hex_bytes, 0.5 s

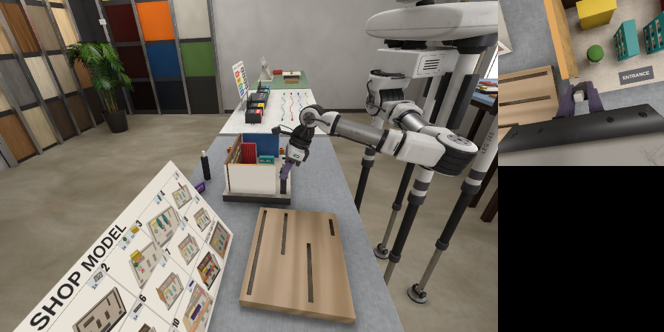R 99 435 706, -37 93 6, 15 0 99, 21. Base. Camera 549, -2 49 87, 100 5 0

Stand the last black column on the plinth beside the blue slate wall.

800800800800800800AB3800800800
